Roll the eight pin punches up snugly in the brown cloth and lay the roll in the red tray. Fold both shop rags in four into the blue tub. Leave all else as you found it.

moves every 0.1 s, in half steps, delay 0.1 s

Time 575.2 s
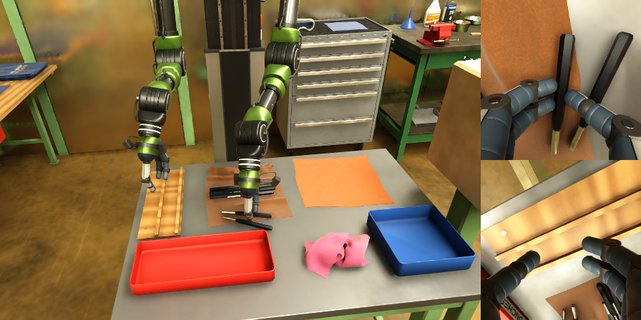C533 R435656457501600500525500597044t500469646i512530647m488530647e436600561 L503678445501600502484502401008t500512645i512488646m488487647e533594538

L500492502
L500486502
L502474504498498500500
L503466508498496502500
L503462510498494502500
L503464510498492502500
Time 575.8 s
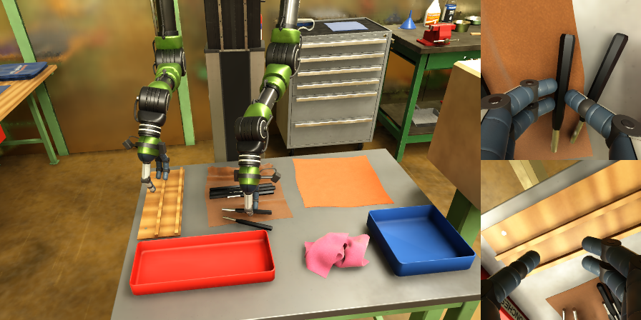C533 R435656457501600500525500597044t500469646i512530647m488530647e436600561 L503674445501600501486501401008t500512645i512488646m488487647e534594540

L503474508
hold
hold
hold
hold
L498496502498484500500
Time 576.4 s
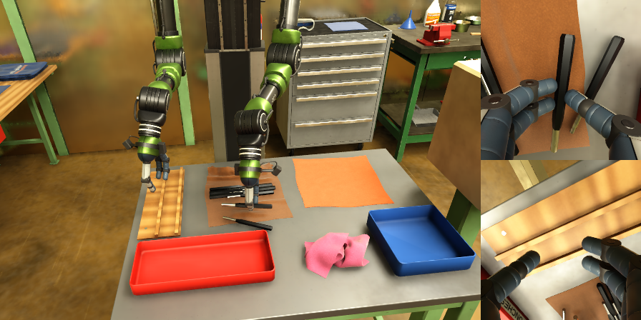C533 R435656457501600500525500597044t500469646i512530647m488530647e436600561 L503670446500600500489500401008t500512645i512488646m488487647e534595543

L498496504498468500500
L498494504498456500500
L499494506498452500500
L499494506498450500500
L497494508498448500500
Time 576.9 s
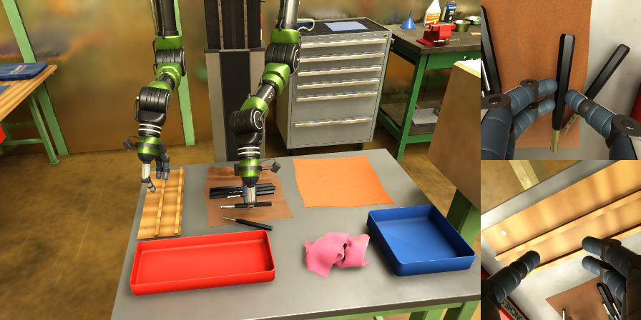C533 R435656457501600500525500597044t500469646i512530647m488530647e436600561 L503670446500600500508500400008t500512645i512488646m488487647e533595543

L495494508498448500500
L495494510498448500500
L493496513498450500500
L493496515498450500500
L491494515498450500500
